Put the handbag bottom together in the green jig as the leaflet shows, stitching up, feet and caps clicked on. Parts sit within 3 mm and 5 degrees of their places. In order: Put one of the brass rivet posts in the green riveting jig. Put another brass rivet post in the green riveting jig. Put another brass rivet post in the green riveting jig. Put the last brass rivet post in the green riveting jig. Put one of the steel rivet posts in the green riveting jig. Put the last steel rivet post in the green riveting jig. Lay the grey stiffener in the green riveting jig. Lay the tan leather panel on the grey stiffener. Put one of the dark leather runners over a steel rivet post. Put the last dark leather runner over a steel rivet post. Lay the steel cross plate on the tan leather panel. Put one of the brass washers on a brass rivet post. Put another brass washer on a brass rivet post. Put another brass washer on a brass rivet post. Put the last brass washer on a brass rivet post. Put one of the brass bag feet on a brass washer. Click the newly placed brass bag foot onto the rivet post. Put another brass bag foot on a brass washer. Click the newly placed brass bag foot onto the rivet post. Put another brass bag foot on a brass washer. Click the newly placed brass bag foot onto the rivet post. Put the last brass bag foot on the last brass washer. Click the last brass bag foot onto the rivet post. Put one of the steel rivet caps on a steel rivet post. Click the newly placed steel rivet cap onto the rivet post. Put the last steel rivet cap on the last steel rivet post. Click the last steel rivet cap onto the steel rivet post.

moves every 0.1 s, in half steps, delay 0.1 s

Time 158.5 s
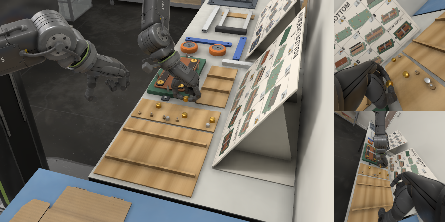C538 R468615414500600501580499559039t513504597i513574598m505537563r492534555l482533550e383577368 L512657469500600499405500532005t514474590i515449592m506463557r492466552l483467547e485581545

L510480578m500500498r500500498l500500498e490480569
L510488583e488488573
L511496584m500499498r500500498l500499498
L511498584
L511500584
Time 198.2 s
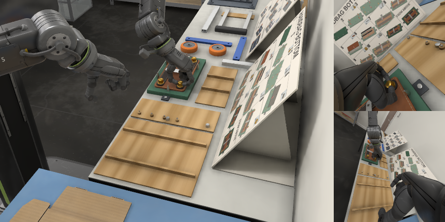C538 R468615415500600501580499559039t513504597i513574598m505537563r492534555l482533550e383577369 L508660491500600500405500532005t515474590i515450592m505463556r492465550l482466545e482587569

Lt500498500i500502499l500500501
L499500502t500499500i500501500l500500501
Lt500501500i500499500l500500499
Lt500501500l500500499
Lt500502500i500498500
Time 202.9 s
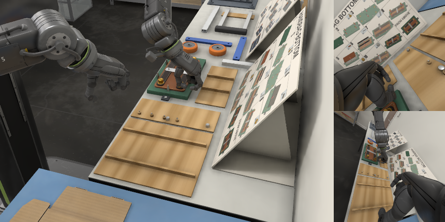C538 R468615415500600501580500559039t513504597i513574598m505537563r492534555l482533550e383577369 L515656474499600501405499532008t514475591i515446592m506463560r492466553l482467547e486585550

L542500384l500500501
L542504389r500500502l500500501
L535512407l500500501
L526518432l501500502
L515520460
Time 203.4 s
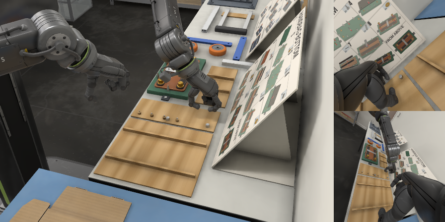C538 R468615414500600501580499559039t513504597i513574598m505537563r492534555l482533550e383577368 L524656452499600501405499532012t514478591i514443592m506464562r492467555l482467549e485589530

hold
hold
hold
hold
L499514502498500499500t500497500i500503500
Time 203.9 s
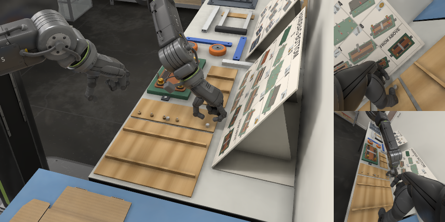C538 R468615415500600501580499559039t513504597i513574598m505537563r492534555l482533550e383577368 L526659447500600500405500532012t514478591i514443592m506464562r492467555l483467550e483592524

L499526502t500498499i500503499
L498532504t500498500i500502500
L498530504t500499499i500502499
L498520504t501497499i501504499m500500498r500499498l500500498
L499514502t500501500i500501500m499500500r500500501l500501500
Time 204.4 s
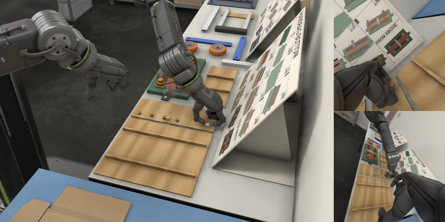C538 R468615414500600501580499559039t513504597i513574598m505537563r492534555l482533550e383577368 L526664447500600500405500532008t514475590i515446591m506464562r492467555l483467550e483596524

Lt500498500i500503500r499500500l500500499
Lt500501501i500498501m500500501r500500501l500500501
Li500498501
Lt500497501i500504501
L498500504t500496500
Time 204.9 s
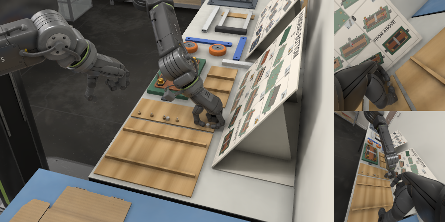C538 R468615415500600501580499559039t513504597i513574598m505537563r492534555l482533550e383577368 L526665447500600500405500532006t515474590i515448591m505464562r492466555l482467550e483596523

Lt500496500
Lt500501500i500501500
Lt500498499i500502499l500500499
Lt501495497i501504497m500500498r500500497l500500498
L498492504m500500497
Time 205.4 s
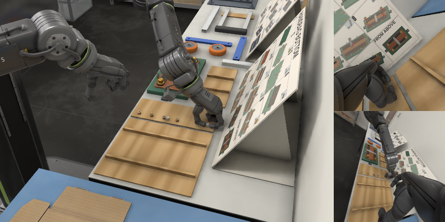C538 R468615414500600501580499559039t513504597i513574598m505537563r492534555l482533550e383577368 L526665447500600500405500532003t514473590i515451591m505464562r492466555l482467550e483596524

L499478502i501504498l501500498e501484498
L497460505t500498500i500502500m500500497r500500498l501500498
L494450511m500500497r500500498
L490450522
L485460535r499499499l500499499
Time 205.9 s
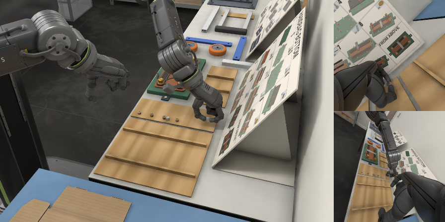C538 R468615414500600501580499559039t513504597i513574598m505537563r492534555l482533550e383577368 L525659447500600500405500532002t515472590i515451592m506464557r492466551l483467547e483593525

L481470547t500497499i500504499
L479480555i501504498m500499500
L477486558t501496498m500499499r500499499l500500499e507482554
L475492562t501495498i501505498r500499498e505482553
L475496562i501505498m500500498l500500498
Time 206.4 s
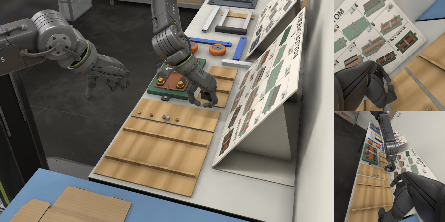C538 R468615415500600501580499559039t513504597i513574598m505537563r492534555l482533550e383577368 L522654457501600499405501532002t515472590i516452592m506463556r492465550l482466545e485588536

L475498562t501494497m500500498r500499498
L475500562i501505497
L476500560m500499498l500499499
L476500560
L476500560
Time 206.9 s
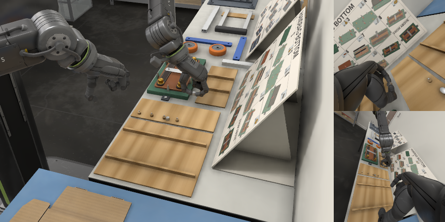C538 R468615415500600501580499559039t513504597i513574598m505537563r492534555l482533550e383577368 L516654471501600499405501532002t515472590i516452592m506462553r492464548l482465543e485585551

L476498560
L476498560e490490552
L475500559
L475500559
L476500560
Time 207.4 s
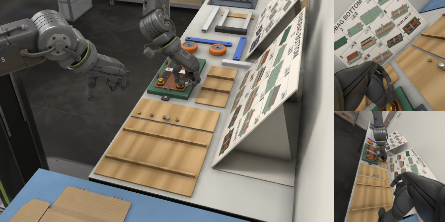C538 R468615415500600501580499559039t513504597i513574598m505537563r492534555l482533550e383577368 L512654482501600499405501532002t515472590i516452592m506462552r492464548l482465543e484584561

L476498560
L476500560
L476500560t500495498r500500499
L475500559
L475498559t500496498i500504498m500500501
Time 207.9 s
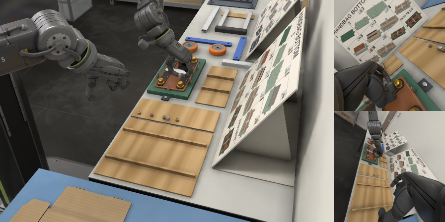C538 R468615415500600501580499559039t513504597i513574598m505537563r492534555l482533550e383578369 L507654496500600499405501532002t515472590i516452592m506462552r492464547l482465543e479584576

L475498559t500497499m500501502r500500501l500500501e472496551
L476500560t500498499i500502499m500501503r500501502
L476504560l501501502
L476506557m500500502r500501502
L478512554502500501500
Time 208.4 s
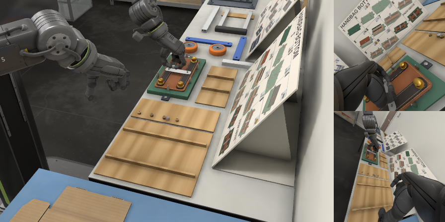C538 R468615415500600501580499559039t513504597i513574598m505537563r492534555l482533550e383577368 L502654508500600499405501532002t515472590i515452592m506463555r492465549l482466545e473584586

L482518545
L486518531
L492512519
hold
hold
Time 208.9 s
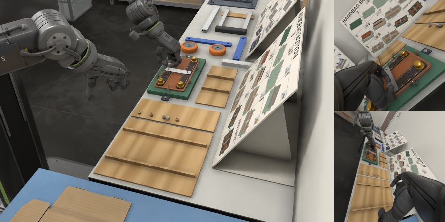C538 R468615415500600501580500559039t513504597i513574598m505537563r492534555l482533550e383577369 L499657515500600500405500532002t515472590i515452592m506463556r492465550l482466545e468587594

hold
L495504497
L494508494
L494510494
L496508498
L497508501
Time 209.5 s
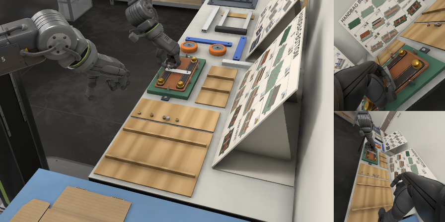C538 R468615415500600501580500559039t513504597i513574598m505537563r492534555l482533550e383577369 L499659514500600500405500532002t515472590i515452592m506463556r492465550l482466545e469588593

L499506502
hold
hold
hold
Lm500500501r500500501l500500501
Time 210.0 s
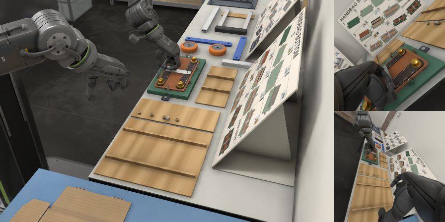C538 R468615415500600501580500559039t513504597i513574598m505537563r492534555l482533550e383577369 L499660514500600500405500532002t515472590i515452592m506463556r492465550l482466545e469588593

L497500501t500499500i500501500r500500501l500500501
Lt500501500i500499500m500500499r500500499l500500499
Lt500502500m500500499r500500499l500500499
Lt500502500i500498500
Lt500502500
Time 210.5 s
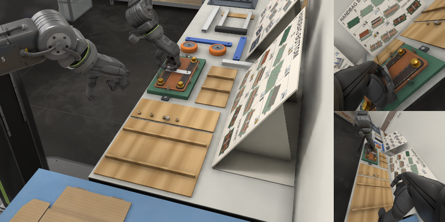C538 R468615415500600501580500559039t513504597i513574598m505537563r492534555l482533550e383577369 L499660514500600500405500532005t514474591i515450592m506463556r492465550l482466545e469588593

hold
Lt500499500i500498500m500500503r500500502l501501502
Lm500500505r500502503
L501488503l501501502
L500480504t500497500i500503500m500500504r500500504l500500504
L500480504t500495500i500505500
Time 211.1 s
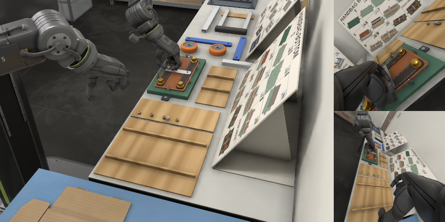C538 R468615415500600501580500559039t513504597i513574598m505537563r492534555l482533550e383577369 L499659515500600500405500532006t515474591i515448592m506463560r492467553l483467547e469588593

hold
hold
Lt501498498i501504498l500500499
Lt500501500i500501500l500500499
Lt500499499i500503499
L497504501t500495498i501505497m500500498r500500498l500500499
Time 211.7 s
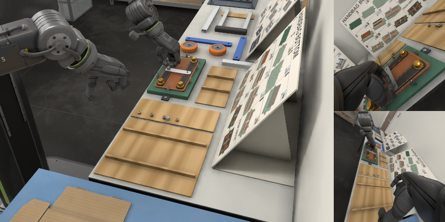C538 R468615415500600501580500559039t513504597i513574598m505537563r492534555l482533550e383577369 L499657515500600500405500532000t515469590i516454592m506463562r492466555l482467549e468587594

L499508502t500499500i500499500m499500500r500501500l500500501
L499512502r500500501
L499514502m500500501
L497516501
L497518501t500502502i499497502
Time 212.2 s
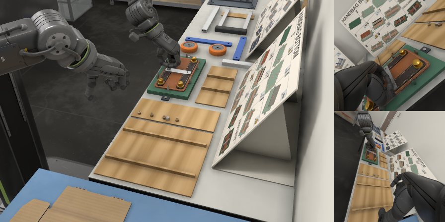C538 R468614415500600501580499559039t513504597i513574598m505537563r492534555l482533550e383577369 L499659515500600500405500532000t515467589i516455590m505463562r492466556l482467550e468588593

Li499498502
Lt500500501i500501501r500500499l500500499
Lt501496500i501504500m500500497r500500497l500500498
Lt501493498i501507498l501500498
Lt501492497i501507497l501500498
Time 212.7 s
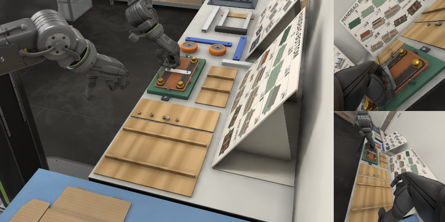C538 R468615415500600501580499559039t513504597i513574598m505537563r492534555l482533550e383577369 L499659515500600500405500532000t514466587i517456589m506463560r492466553l482467549e468588593

Lt502493498i501506498m500500497r500500498l501499498
Lt502494499i501505499r500500498
L500506504t501495499i500504499m500500497r500500498l500500498
L499492502m500500497r500500498l500500498e500490500
L500482500500492500500i500503500r500500498e505486491
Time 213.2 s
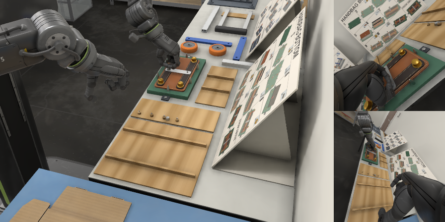C538 R468615415500600501580499559039t513504597i513574598m505537563r492534555l482533550e383577369 L499659515500600500405500532000t514466588i516457588m506463556r492466551l483466546e468588593

L498474492500476500500t501496499m500500498r500500498l500500498
L495472475500462500500t501497499i500501499l500500499
L495478451500454500500t501503501i499495501m500500503r500500502l500500501
L498486428500452500500t500510502i498489502m500501506r500500505l500501505e568476380
L499492410500452500500t500513503i498488502m500500507e569452348
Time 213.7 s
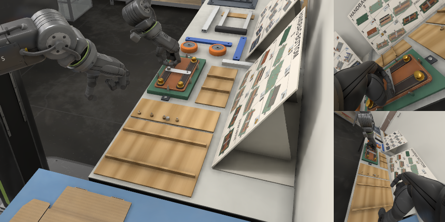C538 R468614415500600501580500559039t513504597i513574598m505537563r492534555l482533550e383577369 L499655508499600500400499507000t515468589i516452590m506463557r492466551l482467546e476585582

L499494402501452498500e558428322
L495496400501450498500t500505500m500500503r500500502e539424316
L495494400501450498500l500500501e517432314
L495496400501450498500e500448325
L496496398501452498500e485464335
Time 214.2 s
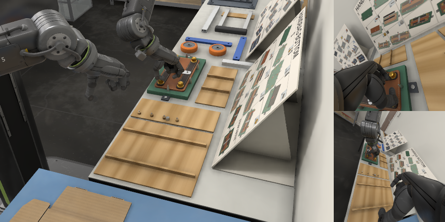C538 R468615415500600501580500559039t513504597i513574598m505537563r492534555l482533550e383577369 L499654489500600500403500474012t514478591i514444592m506464562r492466555l482467550e484573551

L496498398500452500500e473476344
L495500400500452500500e464488353
L495500400498452499500e456498360
L495506404498452499500e447508367
L497512414498452499500e443518375
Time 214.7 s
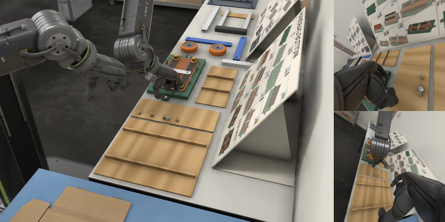C538 R468615414500600501580500559039t513504597i513574598m505537563r492534555l482533550e383577369 L498655465500600501421500439012t514478591i514443592m506464562r492466555l482467550e476568512

L496518432498452499500e445528392
L497522455498452499500e448526415
L498520478498460499500e462524441
hold
L498504499
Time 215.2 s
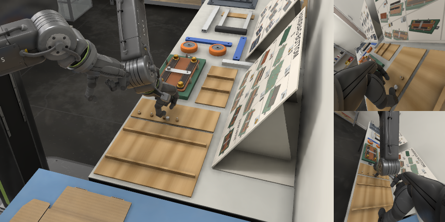C538 R468615414500600501580499559039t513504597i513574598m505537563r492534555l482533550e383577369 L498659455500600500444500417012t514478591i514443592m506464562r492466555l482467550e466573495

hold
hold
L499498502
L499500502t500497500i500503500
L499512502t500498499i500503499
L500524504t500498500i500502500
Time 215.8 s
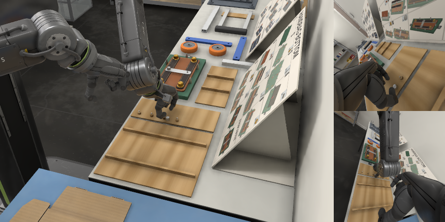C538 R468615414500600501580499559039t513504597i513574598m505537563r492534555l482533550e383577369 L498659455500600500444500417010t514477591i514445592m506464562r492466555l482467550e466573495

L500530504t500499499i500502499e507532499
L498528504t500496499i500504499m500500498r499500498l500499498e507532499
L499520502t500501500i500501500m499500500r499500500l501500500
L499514502498500499500t500500501i500499501
L499506502m500500501l500500501
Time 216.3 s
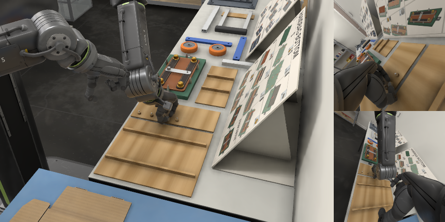C538 R468615415500600501580499559039t513504597i513574598m505537563r492534555l482533550e383577369 L498665455500600500445500417007t514475590i515447591m505464562r491466555l482467550e467578495

Lr500500501
hold
hold
Lt500495500i500505500
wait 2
Lt500501499i500501500
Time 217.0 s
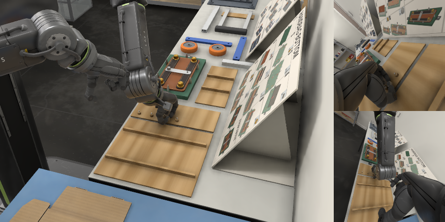C538 R468615415500600501580499559039t513504597i513574598m505537563r492534555l482533550e383577369 L498665455500600500445500417003t514472591i515450591m505464562r491466556l482467550e467578495

Lt500499498i500502498m500500499r500500499l500500499
Lt501496497i501505497m500500497r500500497l501500498
L498498504500502500500i501504498
L498492504500506500500i501504499m500500497l501500498
L498484504500512500500m500500497r500500498l501500498e507492508
